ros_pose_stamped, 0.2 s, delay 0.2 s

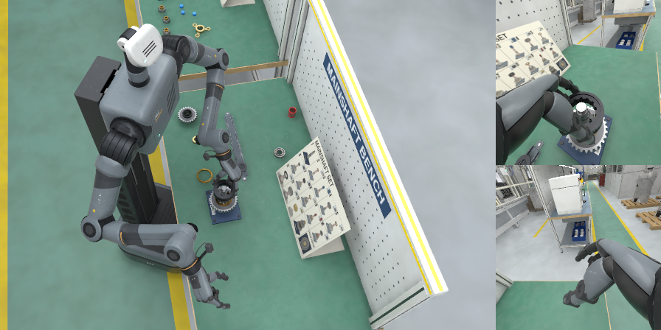R 515 -502 404, 62 25 -74, 29 -95 -8, 48, tips 17 2 124, 28 90 125, 6 44 75, -13 40 66. L 369 -41 161, -14 -43 -89, -98 20 6, 56, tips 16 4 124, 28 -92 126, 6 -45 64, -14 -43 56. Base. Camera 612 -867 1922, -9 48 -87, 95 30 6
right_pose: {position: {x: 0.5149, y: -0.5016, z: 0.4035}, orientation: {x: -0.925, y: -0.125, z: -0.347, w: 0.090}}
right_gripper: {position: 0.0483}
right_thumb: {thumb_x: 0.0169, thumb_y: 0.0023, thumb_z: 0.1238}
right_index: {index_x: 0.0275, index_y: 0.0902, index_z: 0.1254}
right_middle: {middle_x: 0.0056, middle_y: 0.0440, middle_z: 0.0748}
right_ring: {ring_x: -0.0131, ring_y: 0.0405, ring_z: 0.0664}
left_pose: {position: {x: 0.3692, y: -0.0407, z: 0.1614}, orientation: {x: 0.619, y: -0.750, z: 0.125, w: 0.197}}
left_gripper: {position: 0.0560}
left_thumb: {thumb_x: 0.0164, thumb_y: 0.0042, thumb_z: 0.1243}
left_index: {index_x: 0.0277, index_y: -0.0921, index_z: 0.1255}
left_middle: {middle_x: 0.0056, middle_y: -0.0445, middle_z: 0.0636}
left_ring: {ring_x: -0.0136, ring_y: -0.0430, ring_z: 0.0563}
base: {forward: 0.0000, left: 0.0000, turn_left: 0.000}

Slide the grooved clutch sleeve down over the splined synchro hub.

right_pose: {position: {x: 0.5142, y: -0.5015, z: 0.4037}, orientation: {x: -0.925, y: -0.125, z: -0.347, w: 0.090}}
right_gripper: {position: 0.0484}
right_thumb: {thumb_x: 0.0169, thumb_y: 0.0020, thumb_z: 0.1238}
right_index: {index_x: 0.0274, index_y: 0.0906, index_z: 0.1253}
right_middle: {middle_x: 0.0056, middle_y: 0.0440, middle_z: 0.0749}
right_ring: {ring_x: -0.0133, ring_y: 0.0405, ring_z: 0.0661}
left_pose: {position: {x: 0.3687, y: -0.0401, z: 0.1277}, orientation: {x: 0.619, y: -0.749, z: 0.126, w: 0.197}}
left_gripper: {position: 0.0410}
left_thumb: {thumb_x: 0.0218, thumb_y: -0.0329, thumb_z: 0.1250}
left_index: {index_x: 0.0247, index_y: -0.0540, index_z: 0.1206}
left_middle: {middle_x: 0.0056, middle_y: -0.0445, middle_z: 0.0635}
left_ring: {ring_x: -0.0135, ring_y: -0.0431, ring_z: 0.0563}
